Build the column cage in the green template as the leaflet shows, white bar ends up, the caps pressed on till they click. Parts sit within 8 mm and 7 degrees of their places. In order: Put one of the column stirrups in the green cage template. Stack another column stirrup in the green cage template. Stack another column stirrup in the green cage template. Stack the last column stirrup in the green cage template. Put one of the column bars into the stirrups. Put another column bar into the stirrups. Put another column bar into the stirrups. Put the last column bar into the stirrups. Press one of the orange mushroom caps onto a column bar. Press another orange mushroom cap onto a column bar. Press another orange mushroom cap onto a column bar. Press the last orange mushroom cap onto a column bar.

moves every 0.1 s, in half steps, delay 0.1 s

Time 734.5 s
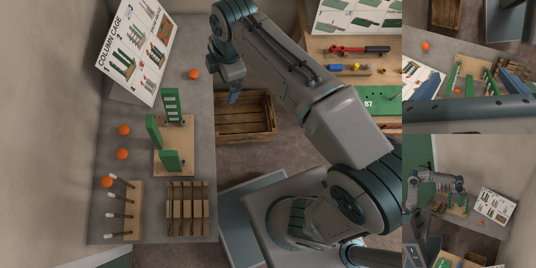C572 R517658338500600500535500406110e558588261

hold
B496500495
B487500482
B473501463
B461502445
R507498503 B452503433
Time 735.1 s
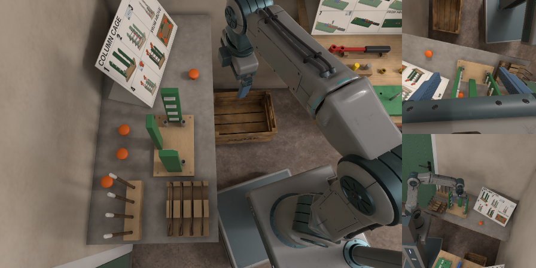C572 R528658345501600500529500404110e563588264

B449503430
R502500501 B449503431
B455503439
B464502450
R496500498 B477501469
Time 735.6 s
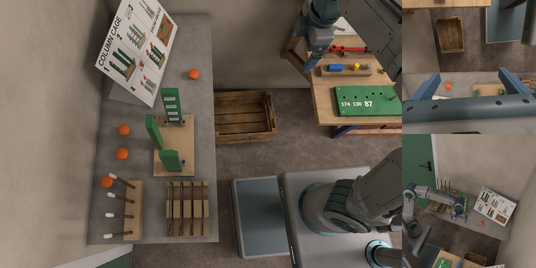C572 R575658363500600500506500400110e589588276

B490501488
R493500497
hold
hold
hold
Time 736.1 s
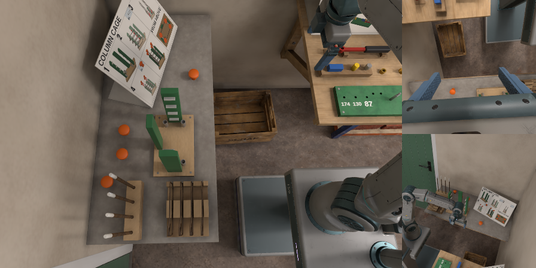C572 R582658364500600500503500400110e596588278

hold
B500500500
hold
R500502500e499492502
Re497484503
Re495476502
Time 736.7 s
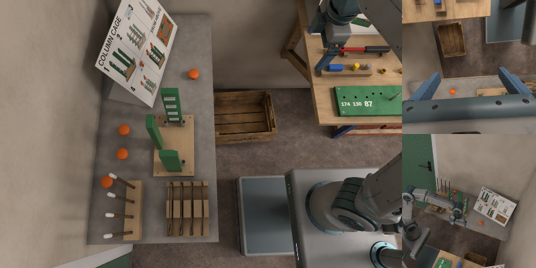C572 R582658364500600500503500400110e596587278

Re494472504
Re493466506
Re492462507
Re490460508
Re490460508
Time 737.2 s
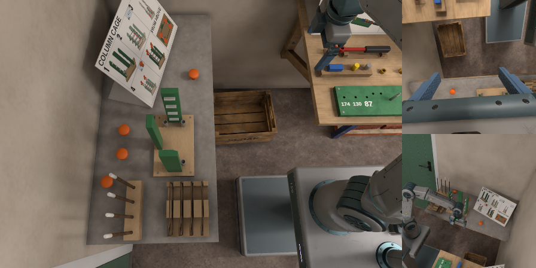C572 R582658364500600500503500400110e594580279

Re489460510
Re489462510
Re490466508
Re492474507
R500498500e493480506
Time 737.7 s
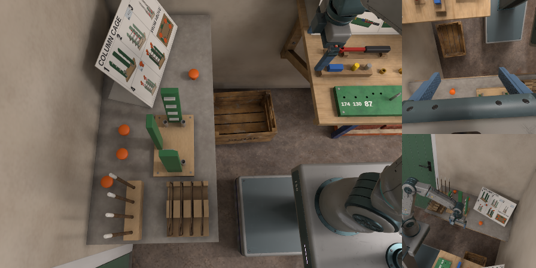C572 R582659364500600500503500400110e591570281

Re497486503
hold
hold
hold
R487508481499508497460
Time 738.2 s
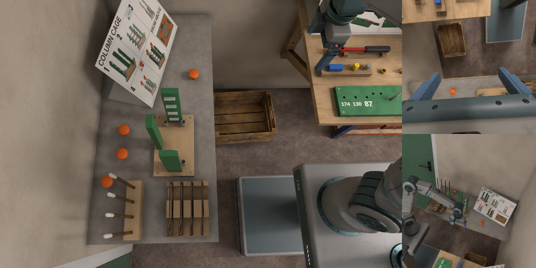C572 R582659364500600500503500400110e590567282

R472522461499516497460
R456536438498524495460
R446544425497532492460
R440548418498536490460
R439548416498536490488
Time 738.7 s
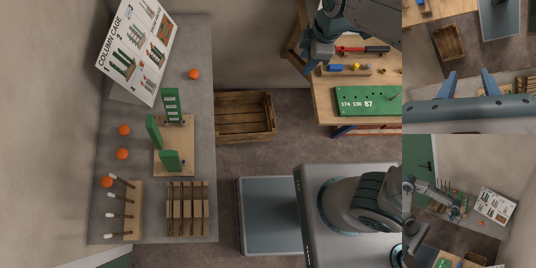C572 R576664355503600499490499400045e591566278

R441548416497534492500
R439550416497536492500
R439550416497536492500
R439550416497536492500
R439548416497536492500
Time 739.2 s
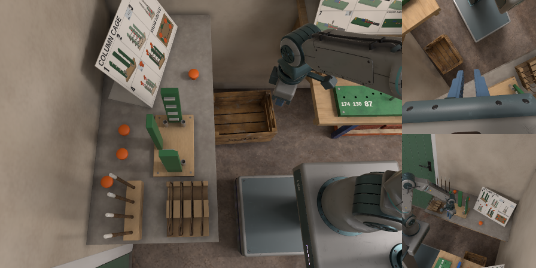C572 R559677332511599494457499410018e588567274

R439550416495536491500
R438550413495536491500
R440550414497536492500
R439548416497536492500e436522476
R439548416497536492500
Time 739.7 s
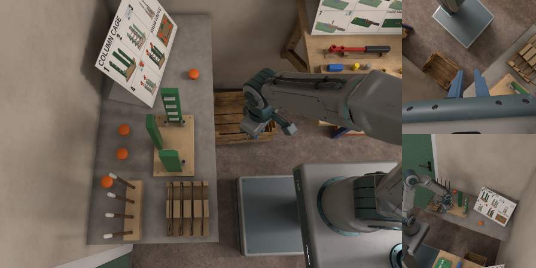C572 R544690311516598488432502427018e575570270

R438548415497536492500
R438548415497536492500
R439548416497536492500
R438550415497536492500
R438550415496536494500
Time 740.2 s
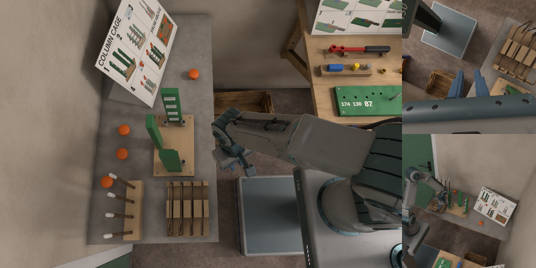C572 R528702290519596481413507452018e558577263

R438550415494536493500
R439548416495536491500
R437548417497536492500
R437548417497534492500
R440546420496534494500
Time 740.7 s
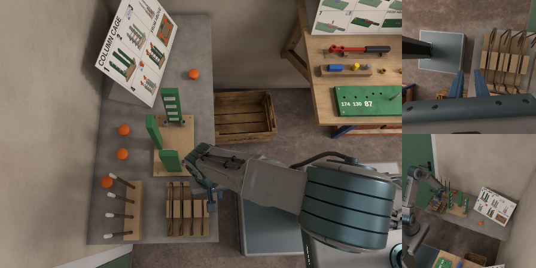C572 R513715268519594473403514481018e544588255

R451538434498528495500
R464526453497520497500
R481512474498510499500
hold
R500500500500502500500
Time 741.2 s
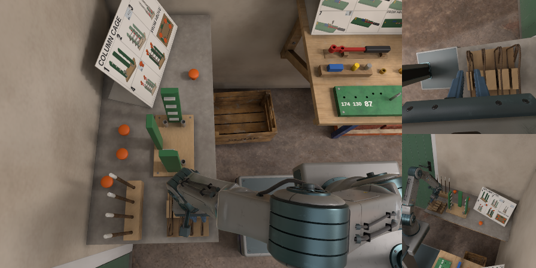C572 R502723254517593467402518501018e537596249

hold
hold
R505520498501498503500
R511542494e482522496
R515562487501500503500e473532497
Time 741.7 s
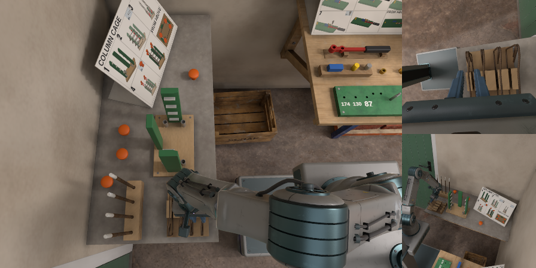C572 R502725253516593467402518501018e536597249

R512566483499500502500e471536500
R511558485499500502500e473534501
R508544488
R504524491
hold
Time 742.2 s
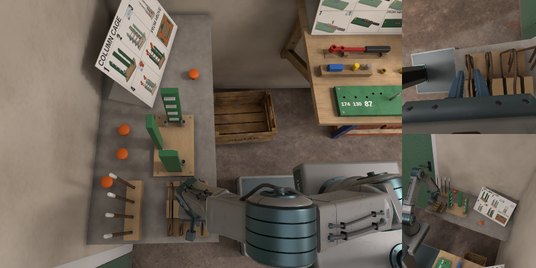C572 R505739250515593467401516501018e530605248

hold
hold
hold
R500500500500500500481
hold
hold
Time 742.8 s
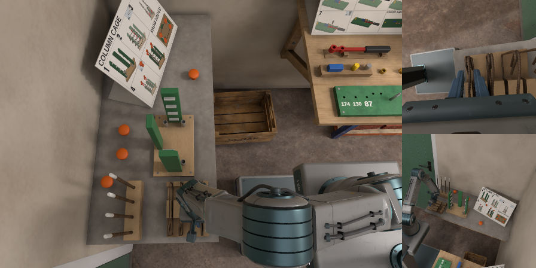C572 R505740250515593468401516501018e529606248

hold
R498496499
R498474499
R500446500
R501416503501498503500
R503404512500498504500
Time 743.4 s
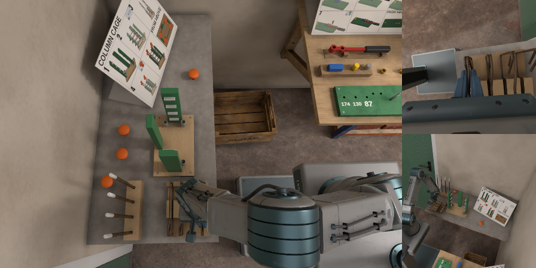C572 R505735250515593467401516502005e532602248

R512426547500498515500
R520460582499500526500
R527486606498500534500
R527496611499500537500
R526502608501500538500e527484600
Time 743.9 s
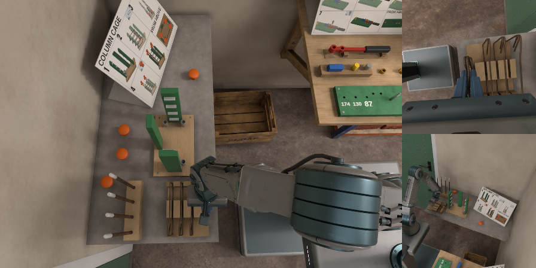C572 R508720263500594467400500501005e544588259

R523504605501500538500e525494599
R518506596500500539500e521502599
R515508588500500539500
R510512575499500541500
R504516563499500541500
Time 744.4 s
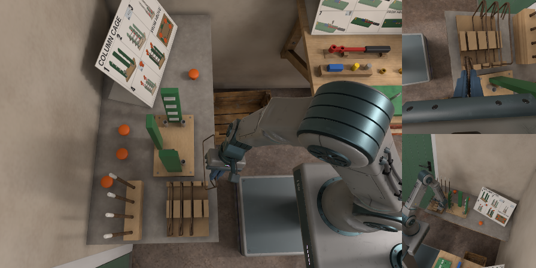C572 R514722288469589466406467501005e550586284

R500518553499500541500
R496518542501500542500
R492520532501500542500
R488522526500500539500
R488524521500500539500
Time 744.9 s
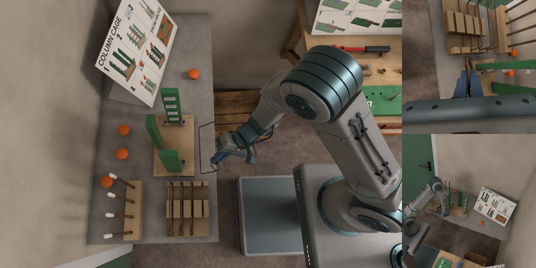C572 R514726300442574466421439502005e548597304

R489524519499500541500
R489524519499500541500
R489522519499500541500
R489522519499500541500
R491522520499502541500
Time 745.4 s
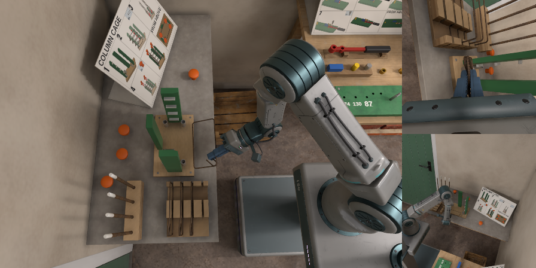C572 R511733306419547465449414501005e546617322

R491522520497500540500
R492520518498500539500
R493516515499500532500
R498512510501502522500
R500506504501502512500
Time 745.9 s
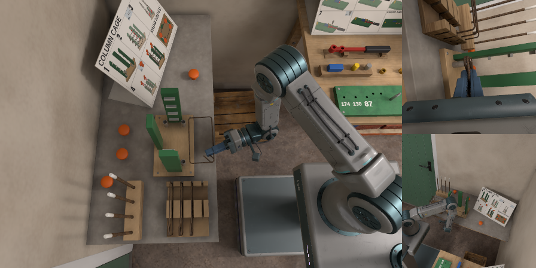C572 R509738310408518465480402503005e549640335

R499500502500500504500
hold
hold
hold
R481502498500502500500
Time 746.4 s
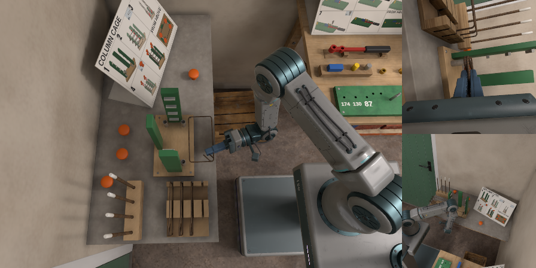C572 R509739311407513465485401503005e550644336

R461504498
R443506496500502500500
R435504497
R433504498
R434504501
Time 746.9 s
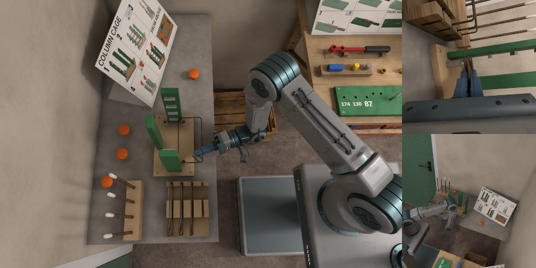C572 R497740310407513466485401503005e547644334

R438506501
R445506499
R459508499
R474508499
R487506501
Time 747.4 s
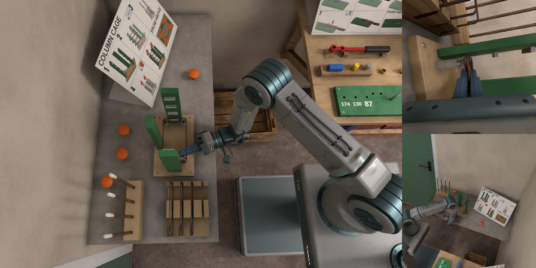C572 R484741310407513466485401503005e542645330

R496504500500502500500
hold
hold
R497504501501500498513
hold
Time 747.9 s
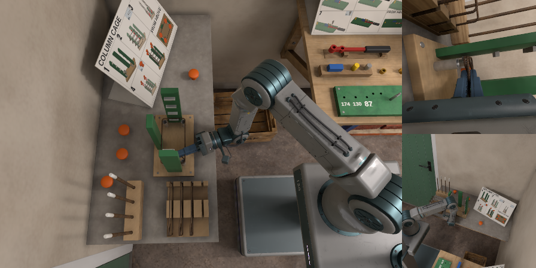C572 R483742310407512466486401503005e542646330

hold
hold
R506498501
R525496509
R547492517
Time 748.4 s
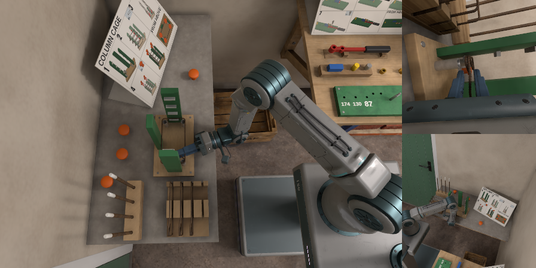C572 R483742310407513466486401503018e542646330

R575488523500500496500
R588486518500500489500
R569482498499498478500
R538482473499498469500
R515482456499498462500
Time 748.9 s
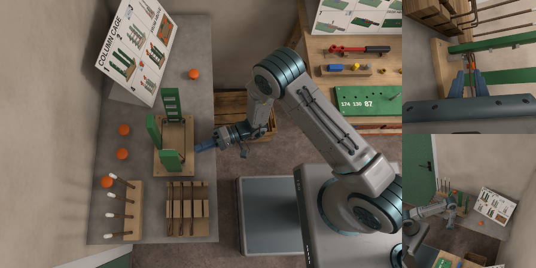C572 R500738313409522466475403503018e547639333

R509484451500498461500
R508484453501498459500
R510484454501498459500
R510482454502500461500
R510482454502500461500
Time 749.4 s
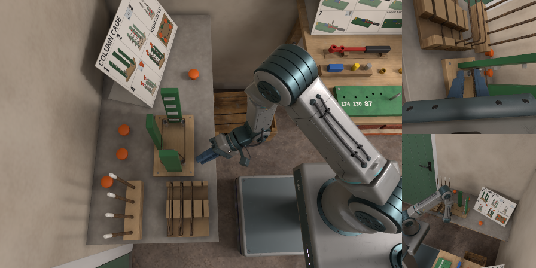C572 R503734302422552466444417503018e543618319

R508484453500498461500
R505484450501498459500
R503484449501498459500
R500484447500500461500
R495488447500500461500
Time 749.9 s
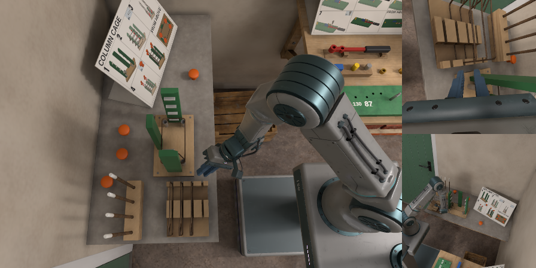C572 R504730291441573466422438502018e544600301

R493488448500500461500
R487488446503498460500
R484488444502498461500
R480492443500500461500
R479494440500502461500
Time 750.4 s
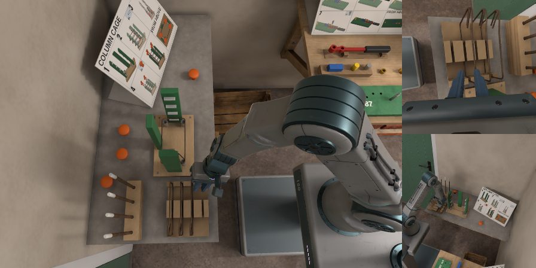C572 R501727276472590466405470501018e545591287

R478494437501500459500
R479492435501500459500
R479492440501500459500
R481492445502500461500
R483492455501500468500
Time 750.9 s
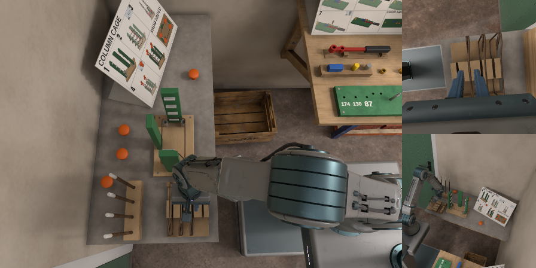C572 R495725261504594467400504501018e537594262

R487494466501502478500
R493498481499502488500
R498500495500500496500
hold
R500500500
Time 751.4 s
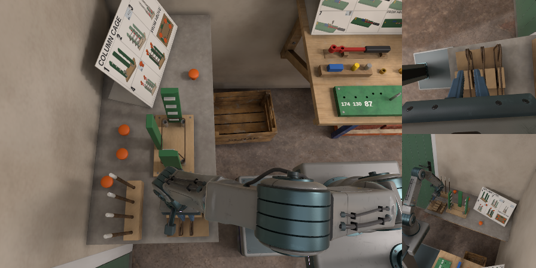C572 R493724255517593467402518501018e533599253

hold
R502510495499500502500
R508530488
R513550482498500504500
R514562478
R514560480
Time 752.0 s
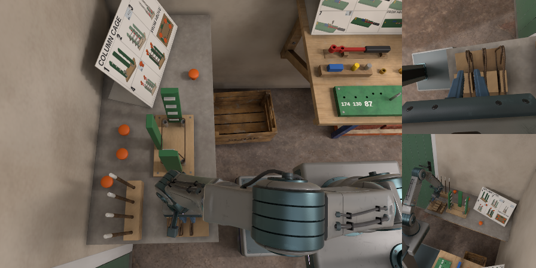C572 R494729253516593467401517501018e531602253

R510552483
R505534489
R502516495
Re500502491
hold
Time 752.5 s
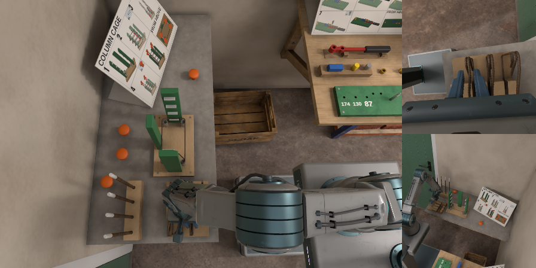C572 R496740249515593467401516501018e527608253

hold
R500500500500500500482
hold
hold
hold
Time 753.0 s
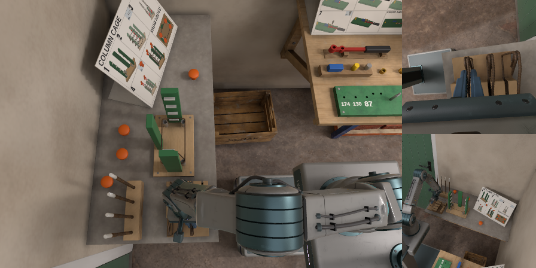C572 R497740249515593467401516501005e527608252

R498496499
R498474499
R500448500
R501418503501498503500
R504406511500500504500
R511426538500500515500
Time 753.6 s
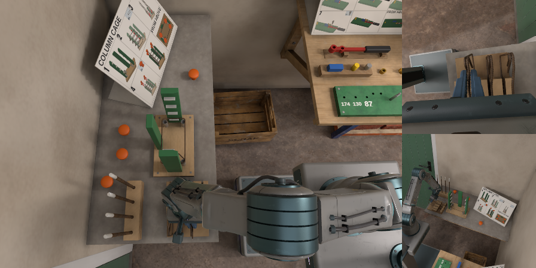C572 R496731249514593467401515501007e532601251

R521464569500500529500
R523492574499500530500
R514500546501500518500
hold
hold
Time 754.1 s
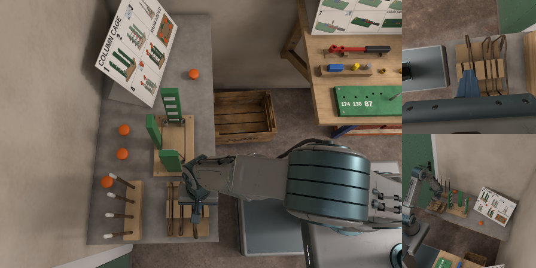C572 R500721262497594467400497501000e542589262

R496512479500500496522
R494526460499498493500
R490544440500498491500
R490554439500498491500
R496558454501498494500
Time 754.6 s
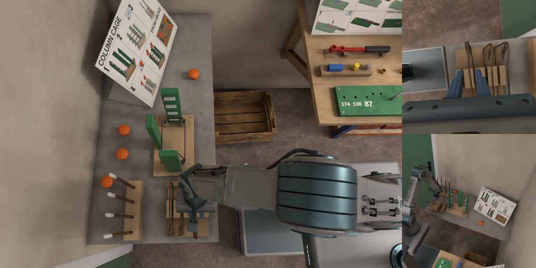C572 R499726255501594467400501500022e538593258

R501554470
R502548481
R502540486
R500526491
hold
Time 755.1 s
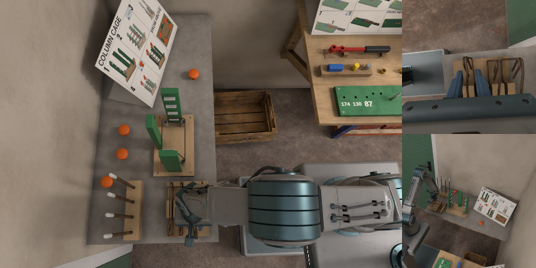C572 R499739247504594468400504499022e530603255

hold
hold
hold
R500500500500500500478
hold
hold
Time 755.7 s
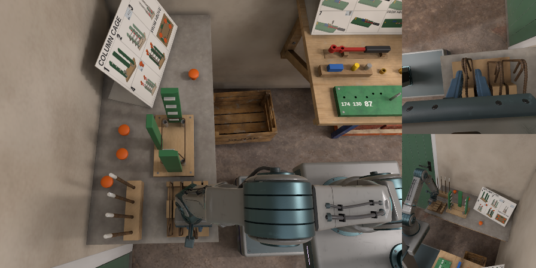C572 R499740246504594468400504499011e530604256

hold
R500496500
R499474502499502497500
R497446501500502496500
R496414505500502496500
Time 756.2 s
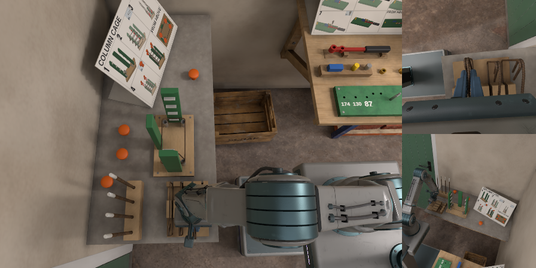C572 R498737247505594467400505500005e530603255

R498402514501502498500
R507428547501502512500
R519468579500500529500
R525496599498500539500
R526504602499500541500e535478621
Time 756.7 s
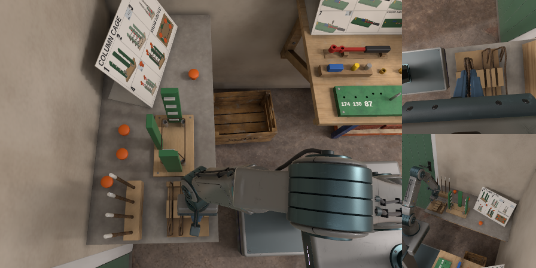C572 R500722254497594467400497501005e542589259

R528506598500502539500e534490623
R528506594500500539500e534500619
R523506590500500539500e529510605
R519506583499500541500e519518585
R516506575499500541500
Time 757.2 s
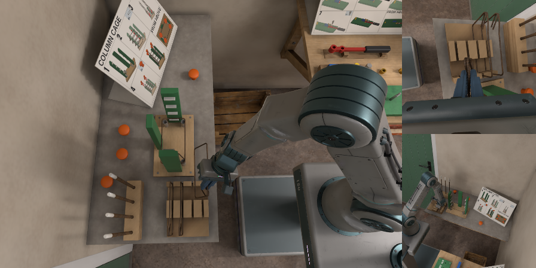C572 R507723281462586466408461502005e550587288

R512504571501500542500
R509504563501500542500
R507502553501500542500
R504500546501500542500
R501500538501500542500
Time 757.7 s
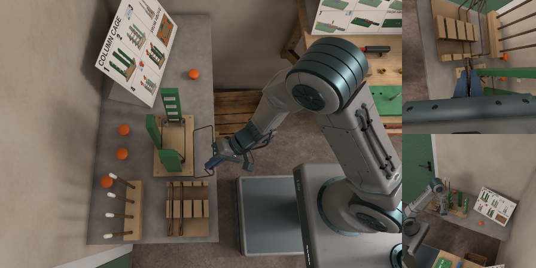C572 R510724297434567466428431502005e551595306

R499500532498500543500
R498500530498500543500
R498498530499502541500
R498498528499502541500
R497498525499500541500
